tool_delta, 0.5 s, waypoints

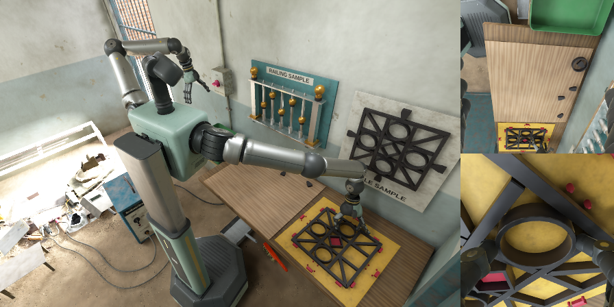R 463 1026 639, -3 96 -27, 99 -1 -13, 71, tips 0 -46 145, 23 79 145, 0 43 147, -23 83 143. L -245 570 1268, 17 98 -7, 74 -8 67, 126, tips 0 76 145, 23 -74 147, 0 -74 147, -23 -74 147. Base. Camera 1058, -6 63 78, 100 10 0

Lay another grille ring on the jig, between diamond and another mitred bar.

R502499502500495500485t500511500i500500500m500484498r500505496 L500500500 B500500500
